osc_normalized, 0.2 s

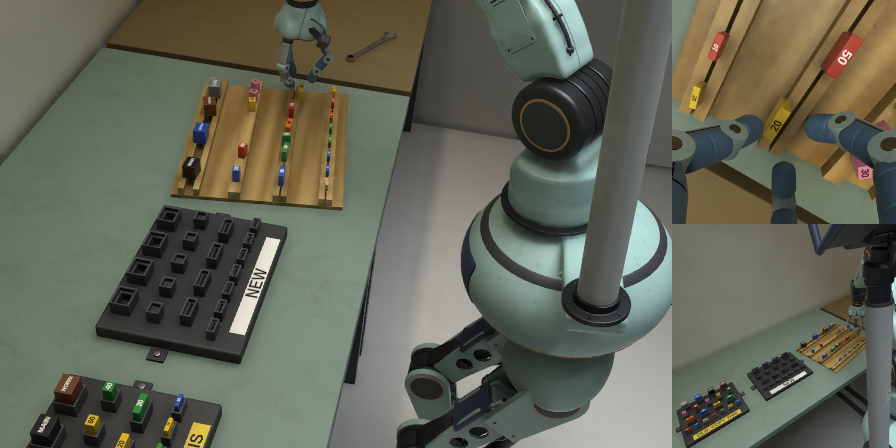R 424 -289 68, 0 0 -100, 99 16 0, 34, tips 0 -24 146, 22 12 147, -22 12 147. Base. Camera 150 1034 864, 10 -75 -65, -98 -19 7

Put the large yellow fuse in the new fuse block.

[0.000, 0.000, 0.000, 0.000, 0.000, 0.000, 0.71, 0.000, -0.008, -0.002, -0.063, -0.035, -0.001, 0.063, -0.035, -0.001, 0.000, 0.000, 0.000]
